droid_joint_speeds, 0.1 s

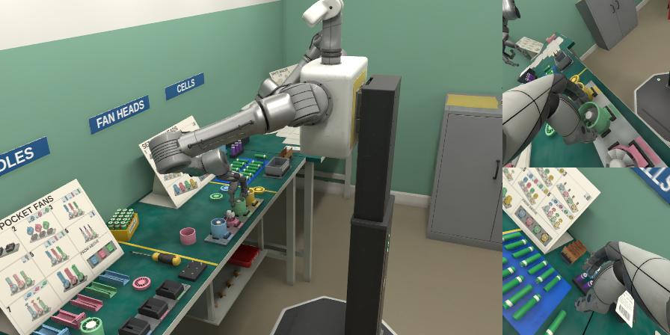R joints 74 92 -118 107 31 -7 67, 573 -499 168, 0 0 -100, 96 26 1, 56, tips 13 15 134, 25 87 136, 7 87 136, -11 43 71. L joints 63 47 -96 106 -93 28 145, 392 33 65, 0 0 -100, 14 99 0, 47, tips 13 -18 134, 26 -82 135, 7 -82 135, -11 -47 60. Torso joints 822. Base. Camera -268 1404 863, 37 -84 -40, -92 -39 -4

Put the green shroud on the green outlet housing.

[0.00, 0.00, 0.00, 0.00, 0.00, 0.00, 0.00, 0.46, 0.000, 0.000, 0.000, 0.000, 0.000, 0.000, 0.000, 0.000, 0.000, 0.000, 0.000, 0.000, -0.10, -0.31, 0.23, -0.52, 1.10, 1.16, -2.43, 0.69, 0.000, 0.000, 0.000, 0.000, 0.000, 0.000, 0.000, 0.000, 0.000, 0.000, 0.000, 0.000, 0.000, 0.000, 0.000, 0.00]
